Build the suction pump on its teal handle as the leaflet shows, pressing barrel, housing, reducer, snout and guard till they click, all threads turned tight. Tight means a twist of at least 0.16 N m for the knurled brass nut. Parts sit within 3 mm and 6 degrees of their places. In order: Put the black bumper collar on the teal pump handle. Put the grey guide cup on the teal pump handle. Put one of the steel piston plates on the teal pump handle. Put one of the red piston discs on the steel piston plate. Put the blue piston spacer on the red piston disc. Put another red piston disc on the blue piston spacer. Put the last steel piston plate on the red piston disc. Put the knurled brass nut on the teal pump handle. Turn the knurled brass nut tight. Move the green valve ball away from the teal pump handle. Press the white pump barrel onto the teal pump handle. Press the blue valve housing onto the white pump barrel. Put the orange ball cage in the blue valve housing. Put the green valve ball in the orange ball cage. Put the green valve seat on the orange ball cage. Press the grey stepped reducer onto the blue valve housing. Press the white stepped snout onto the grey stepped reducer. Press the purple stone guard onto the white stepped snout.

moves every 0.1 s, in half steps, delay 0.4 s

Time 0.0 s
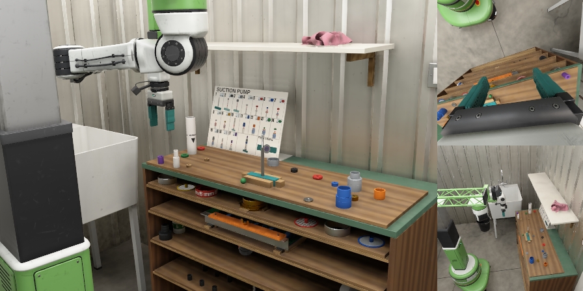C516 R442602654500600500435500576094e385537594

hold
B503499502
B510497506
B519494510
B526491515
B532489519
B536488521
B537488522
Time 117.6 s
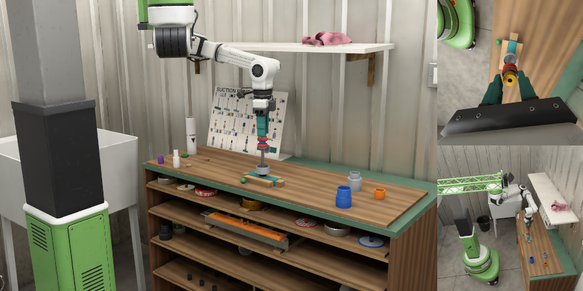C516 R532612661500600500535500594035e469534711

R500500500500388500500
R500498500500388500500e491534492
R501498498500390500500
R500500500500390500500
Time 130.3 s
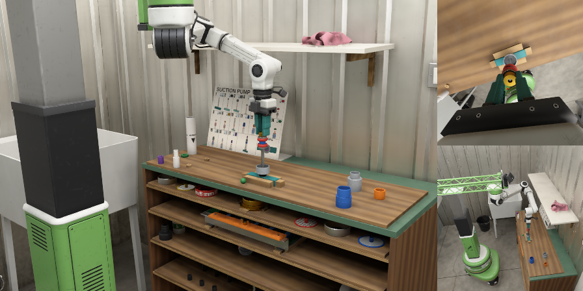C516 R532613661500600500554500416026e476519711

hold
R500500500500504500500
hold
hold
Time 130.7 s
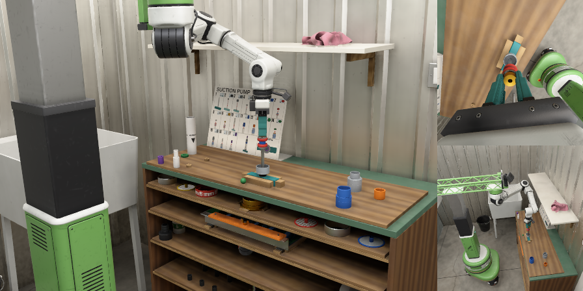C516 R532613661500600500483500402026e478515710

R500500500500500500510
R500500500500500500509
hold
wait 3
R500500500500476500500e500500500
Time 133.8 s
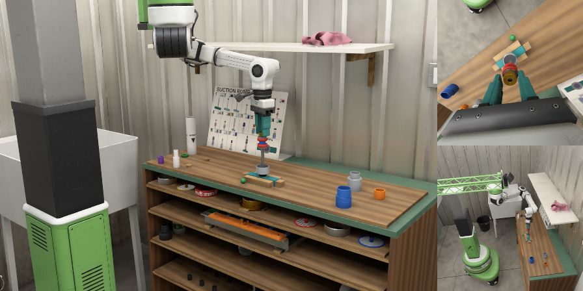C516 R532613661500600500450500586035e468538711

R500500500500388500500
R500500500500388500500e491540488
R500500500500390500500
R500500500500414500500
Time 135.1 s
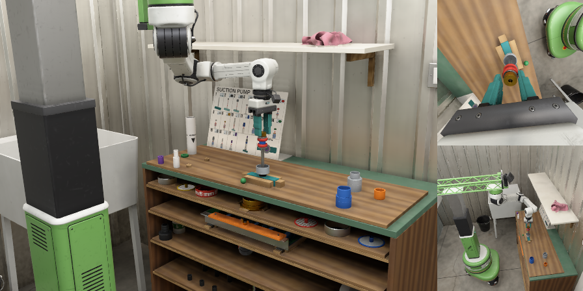C516 R532612661500600500421500439035e463557706

hold
hold
R500500500500508500500
R500500500500544500500e507474508
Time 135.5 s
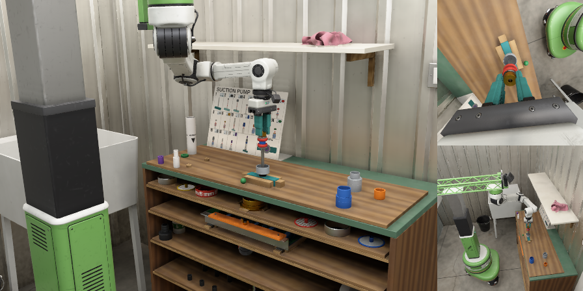C516 R532612661500600500421500439026e463557706

R500500500500584500500
R500500500500606500500
R500500500500612500500e514456512
R500500500500612500500
R500500500501610498500
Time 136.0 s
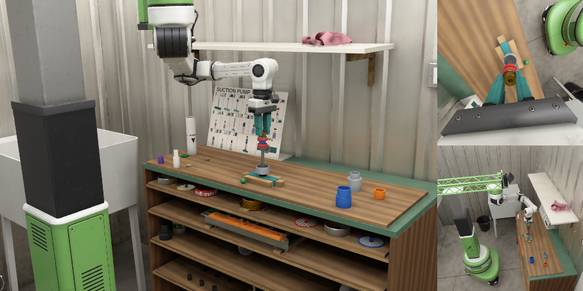C516 R532612661500600500414500449026e463555707

R500500500501610498500e512460507
R500500500501612498500
R502500501500612500500
R501500498500612500500e514468503
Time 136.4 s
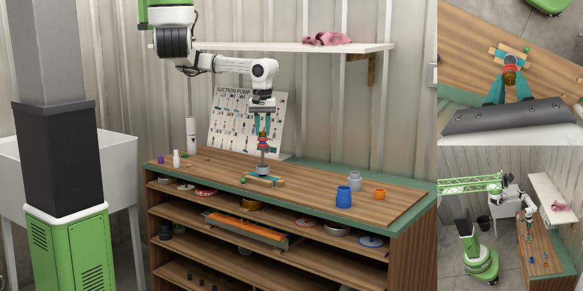C516 R532612661500600500403500525026e465547710

R501500498500610500500
R501500498501610498500e515464502
R501500498500612500500
R501500498500612500500
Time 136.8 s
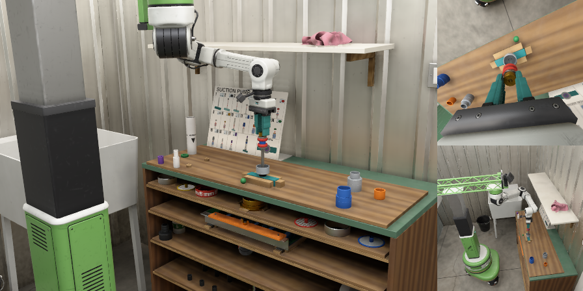C516 R532613661500600500450500587026e468539711

R500500500500612500500e512474500
R500500500498610499500
R501500498500610500500e511472501
R501500498500612500500
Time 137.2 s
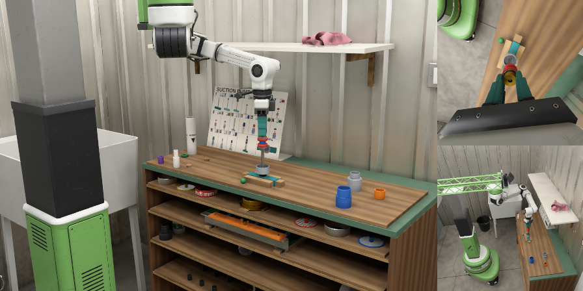C516 R532613661500600500517500599026e470532712

R501500498500612500500e514474499
R500500500498610499500
R500500500498610499500
R500500500500612500500e514478496
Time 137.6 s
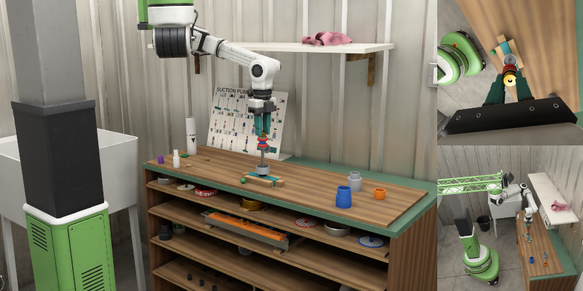C516 R532613661500600500588500548026e473527712

R501500498500612500500
R501500498500612500500
R500500500500610500500e508482498
R500500500500610500500
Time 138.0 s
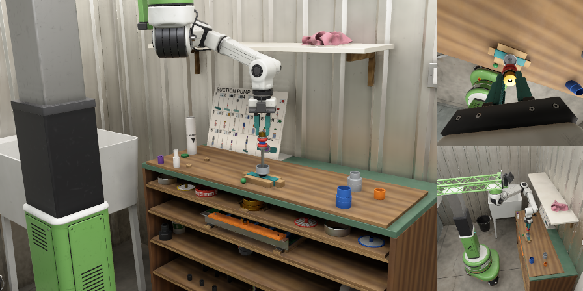C516 R532613661500600500596500470026e474522711

R500500500500612500500e512480495
R500500500500604500500
R500500500500566500500
R500500500500526500500
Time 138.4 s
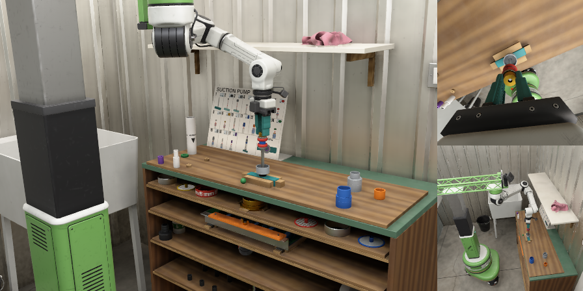C516 R532613661500600500545500411026e477518711

hold
hold
R500500500500500500510
R500500500500500500509
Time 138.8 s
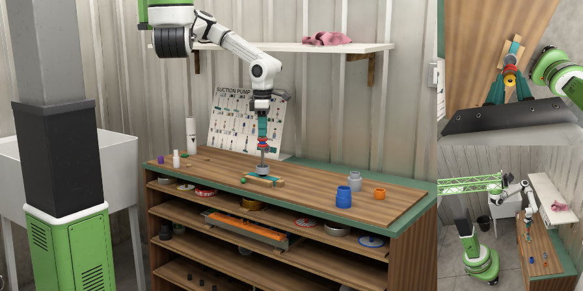C516 R532613661500600500479500402026e479515710

hold
hold
hold
hold
R500500500500492500500
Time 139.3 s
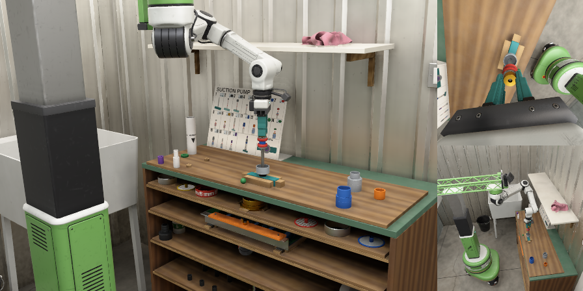C516 R532613661500600500477500403029e479515710

R500500500500456500500e500502500
R500498500500416500500
R500498500500394500500
R501500498500390500500e491516504
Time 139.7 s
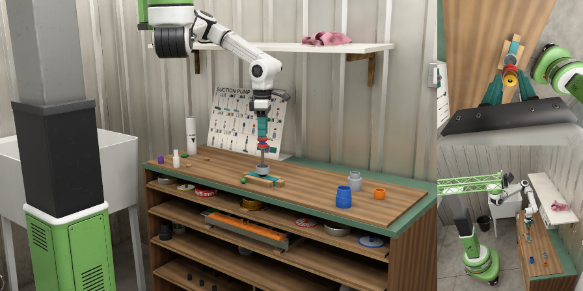C516 R532613661500600500478500403035e479515710

R499500497500388500500
R498500499500388500500
R500500500500388500500e492516502
R500498500500390500500
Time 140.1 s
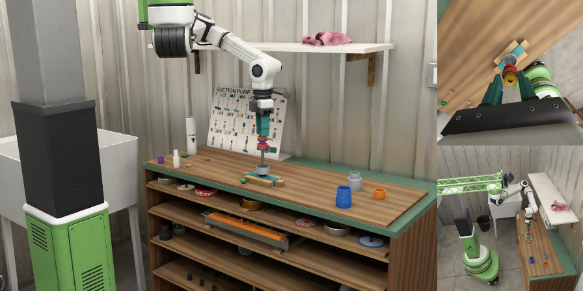C516 R532613661500600500536500407035e477517711

R501498498502390501500
R498500499502390501500
R500500500500388500500e490520501
R500500500500388500500
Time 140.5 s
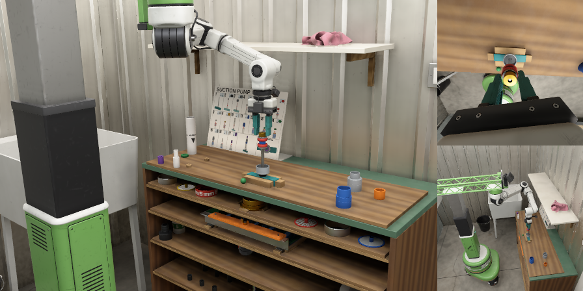C516 R532613661500600499592500461035e475521711

R500500500500388500500
R500500500500390500500e488528500
R500498500500390500500
R499498497500390500500
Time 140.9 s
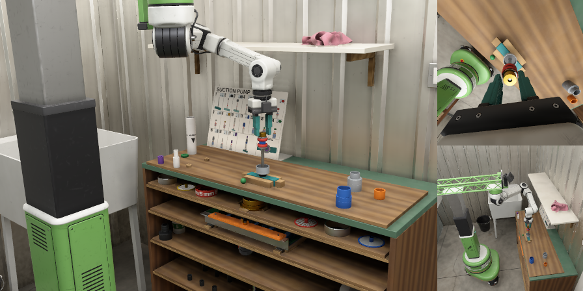C516 R532613661500600500592500539035e473525712

R498498499500388500500e489524499
R500500500500388500500
R502500501500390500500
R501500498500390500500e490534497
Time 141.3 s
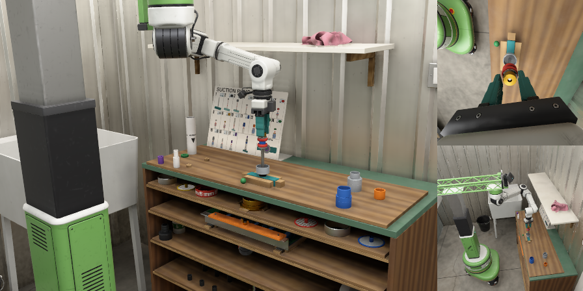C516 R532613661500600500536500593035e471531712

R500500500500388500500
R498500499500388500500
R498500499500390500500e491534492
R500498500500390500500
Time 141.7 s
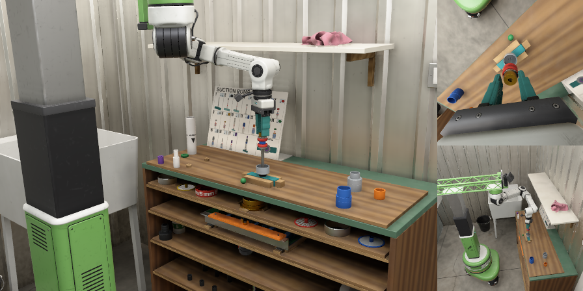C516 R532613661500600500458500591035e468537711

R500498500500390500500e493532492
R500500500500388500500
R500500500500388500500
R500500500500396500500e492540486
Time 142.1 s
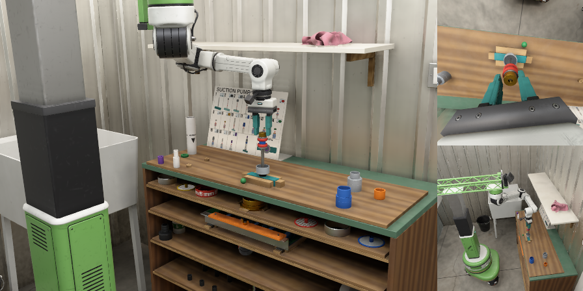C516 R532613661500600500406500534035e466545710

R498500499500434500500
hold
R500500500500496500500
hold
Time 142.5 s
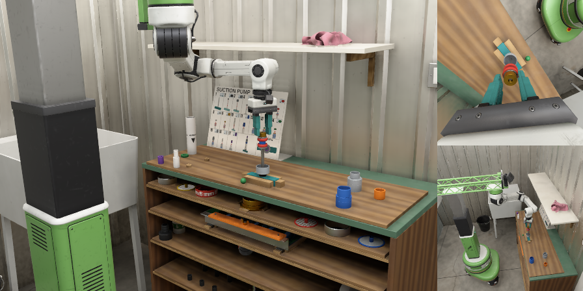C516 R532613661500600500410500456035e464553708

hold
R499498497500500500465
hold
R500500500
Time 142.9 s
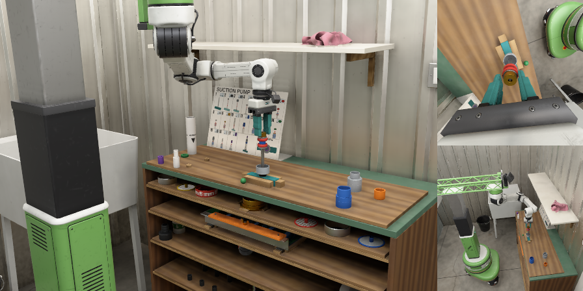C516 R532613661500600500421500439035e463556707

hold
R500500500
hold
hold
hold
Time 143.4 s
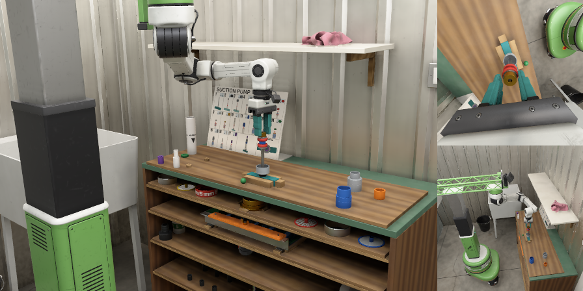C516 R532613661500600500421500439035e463556707

R500498500500524500500
R500498500500568500500e508472509
R500500500500600500500
R500500500500610500500e511456513
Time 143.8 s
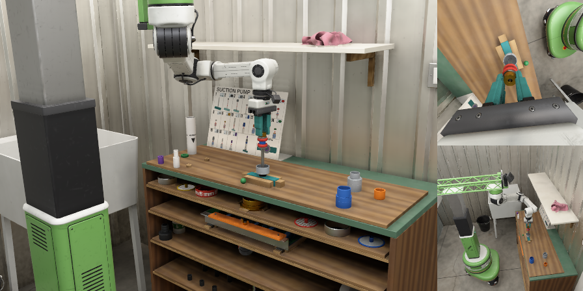C516 R532613661500600500421500439025e463556707

R500500500500610500500
R500500500500610500500e513456510
R500498500500612500500
R500500500502612501500
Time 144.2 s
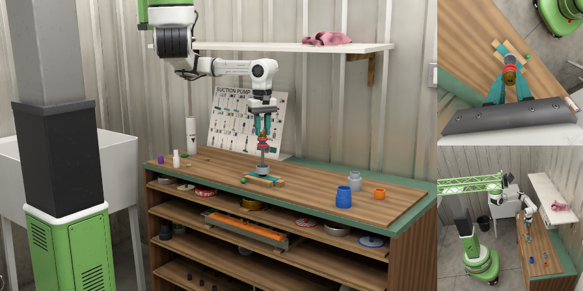C516 R532613661500600500401500485025e464552708

R501500498503610499500e515464506
R501500498500610500500
R500500500500612500500
R500500500500612500500e512468502
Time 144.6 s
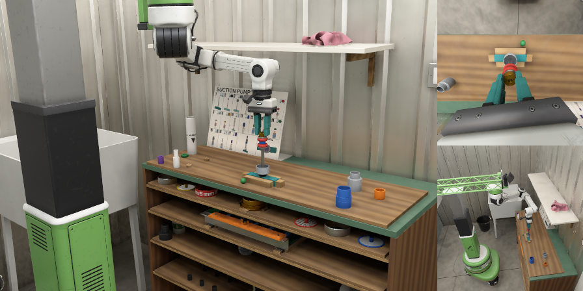C516 R532613661500600500420500560025e466543710

R501500498500612500500
R501500498500612500500e515464502
R501500498500612500500
R500500500500610500500
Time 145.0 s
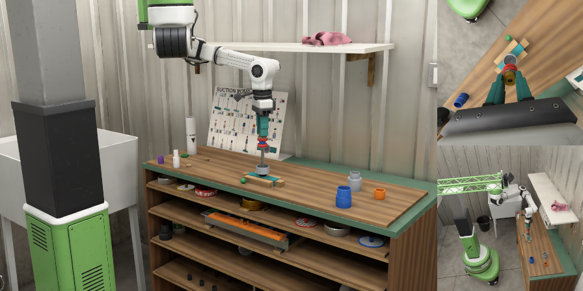C516 R532613661500600500488500599025e469536711

R500500500500610500500
R500500500500612500500e511470501
R501500498500612500500
R501500498500612500500
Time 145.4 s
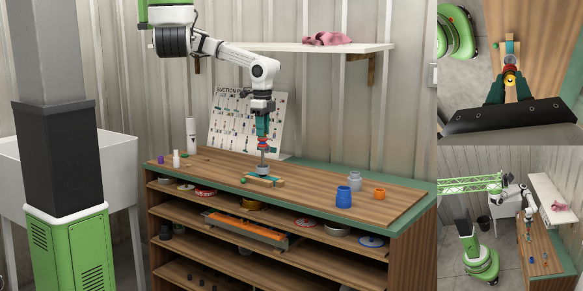C516 R532613661500600500563500578025e472529712

R501500498500610500500e510478499
R500500500500610500500
R500500500500612500500e511478497
R500500500500612500500
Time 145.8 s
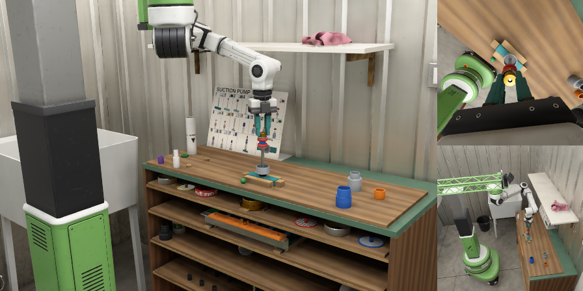C516 R532613661500600500600500509025e474524711

R500500500500612500500e511478497
R501500498500610500500
R501500498500610500500
R500500500500612500500e509484496
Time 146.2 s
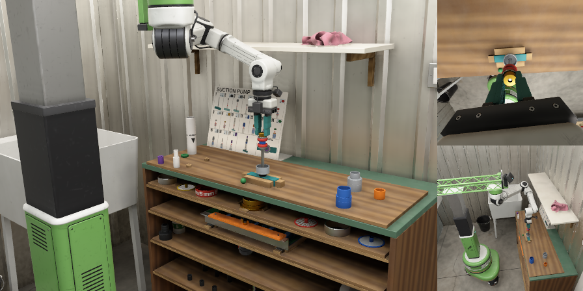C516 R532613661500600500576500435025e476520711

R500500500500588500500
R500500500500544500500
R500498500500512500500
hold
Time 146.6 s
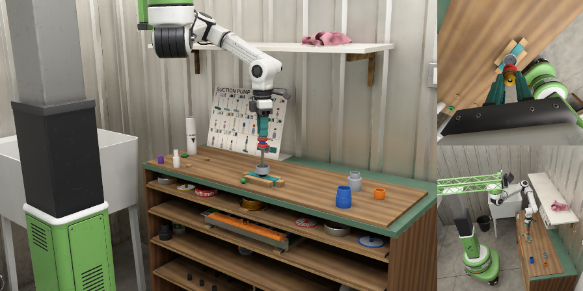C516 R532613661500600500506500400025e478516710

hold
R500498500500500500510
hold
hold
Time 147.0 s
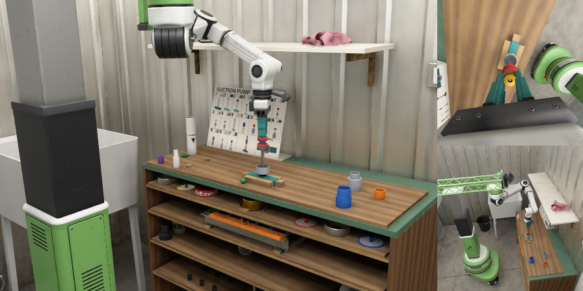C516 R532613661500600500477500403025e479514710

hold
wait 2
R498500499500476500500
R499500497500434500500e496508502
R501500498500400500500
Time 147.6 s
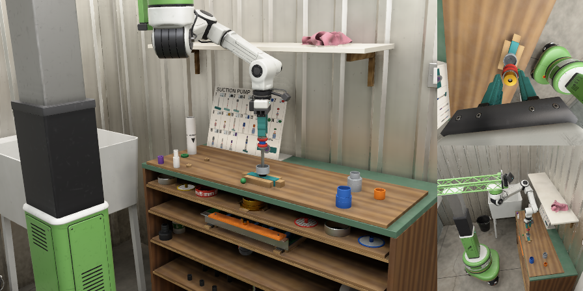C516 R532613661500600500476500403035e479514710

R502500501500388500500e495516502
R500500500500388500500
R500498500500388500500
R500500500500388500500e492516502
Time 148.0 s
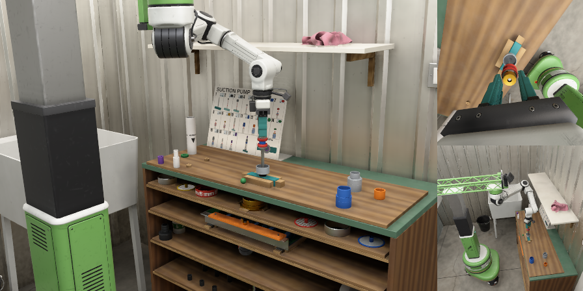C516 R532613661500600500507500400035e478515710

R500500500500388500500
R501500498500388500500
R499500497500388500500e492522502
R498500499502388501500
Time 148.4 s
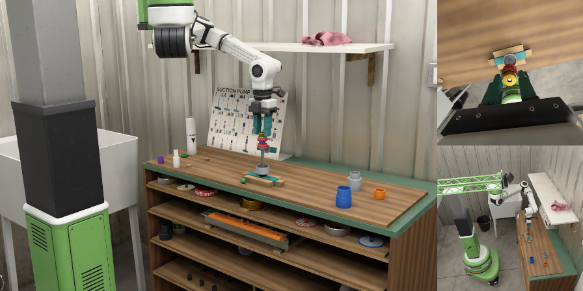C516 R532613661500600499577500436035e476519711

R500498500502388501500
R500498500500388500500e491524500
R500500500500386500500
R500500500500386500500
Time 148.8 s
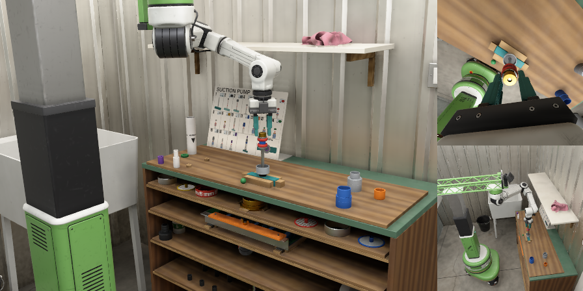C516 R532613661500600500599500511035e474523711

R500500500500388500500e488526500
R501498498500388500500
R500500500500388500500
R498500499500388500500e490530497
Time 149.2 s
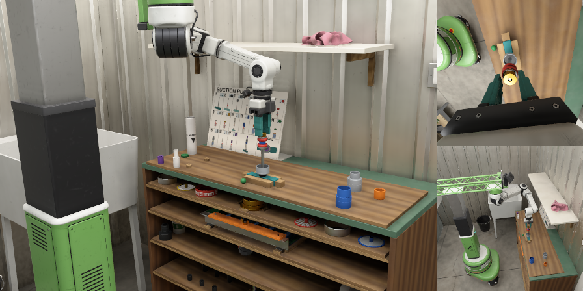C516 R532613661500600500560500580035e472528712

R498500499500388500500
R500500500500412500500
R500500500500454500500
hold
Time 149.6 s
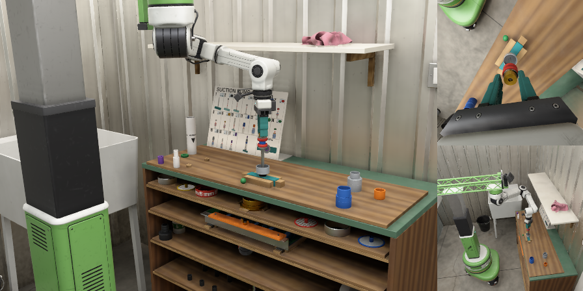C516 R532613661500600500483500599035e469535711

hold
hold
hold
R500498500500500500465
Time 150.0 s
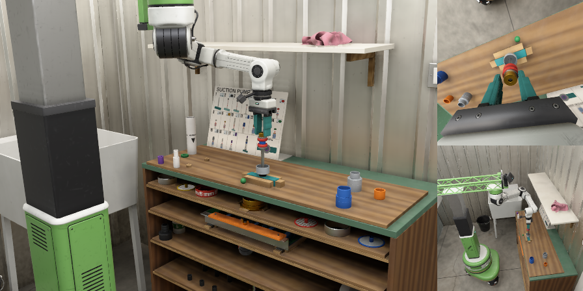C516 R532613661500600500438500578035e467540711

hold
hold
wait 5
R501500498
hold
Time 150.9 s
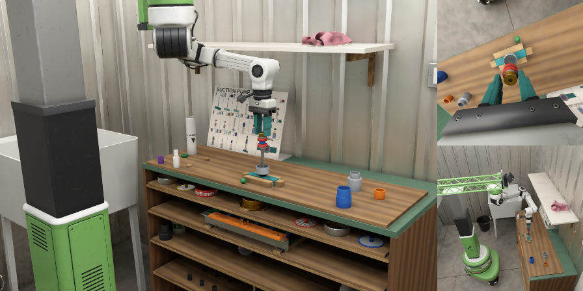C516 R532613661500600500438500578035e467540711

R501500498500508500500
R501500498500546500500e508480502
R501500498500588500500
R500500500500610500500
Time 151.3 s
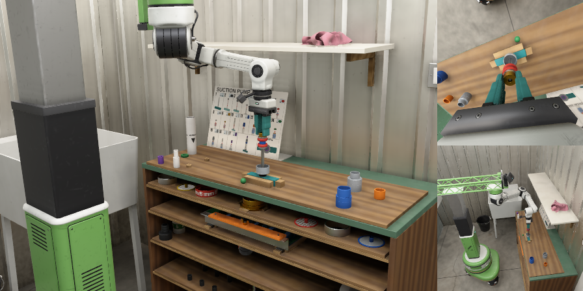C516 R532613661500600500438500578026e467540711

R500500500500616500500e511464504
R501500498500616500500
R501500498500616500500
R501500498500616500500e513470501
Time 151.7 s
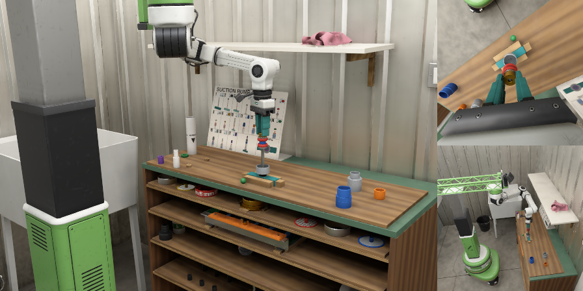C516 R532613661500600500465500594026e469537711

R500500500500616500500
R501500498500616500500
R500500500500616500500e512474500
R501500498500616500500
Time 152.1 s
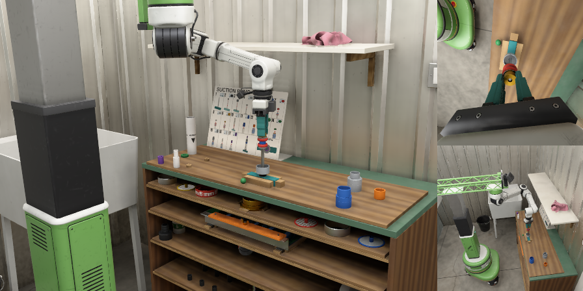C516 R532613661500600500546500589026e471530712

R501500498498616499500e514474496
R500500500498618499500
R500500500501612498500
R500500500501572498500
